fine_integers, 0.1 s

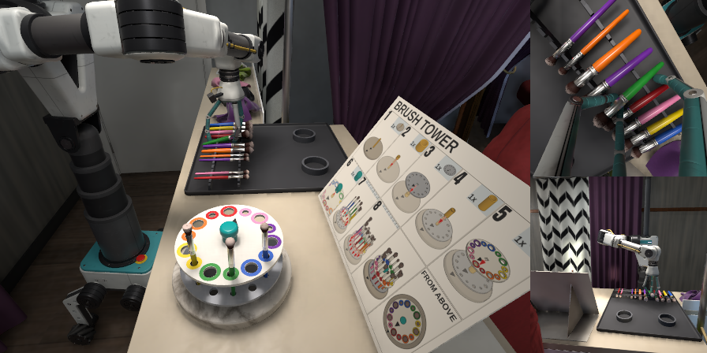R 477 70 27, 0 0 -100, -47 88 0, 48, tips 0 -6 199, 70 40 199, -2 5 200. Base. Camera 636 -796 466, -5 83 -56, 100 6 0
47724,7030,2654,7646,-30421,-4,4836,0,-599,19890,6993,4040,19941,-213,450,20003,0,0,0

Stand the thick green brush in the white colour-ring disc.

47735,7022,2689,7651,-30423,4,5580,0,-1225,19899,7027,4055,19933,-913,450,19903,7,2,1
